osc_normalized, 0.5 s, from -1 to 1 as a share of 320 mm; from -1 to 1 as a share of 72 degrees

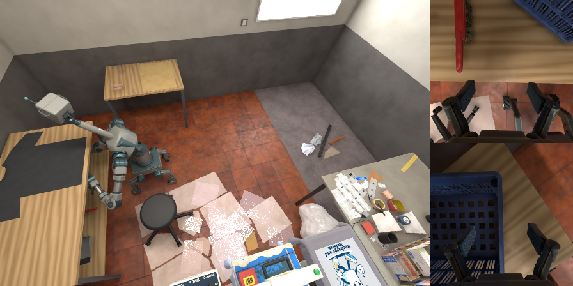R 768 -173 187, 28 -21 -94, -61 -79 -1, 95. L 503 235 200, 34 -3 -94, -8 -100 0, 96. Base. Camera -340 1180 2041, -21 -50 -84, -95 32 5

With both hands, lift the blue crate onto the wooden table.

[-0.004, 0.016, -0.106, -0.002, -0.003, -0.002, -0.04, 0.000, 0.000, 0.000, 0.000, 0.000, 0.000, -1.00, 0.000, 0.000, 0.000]
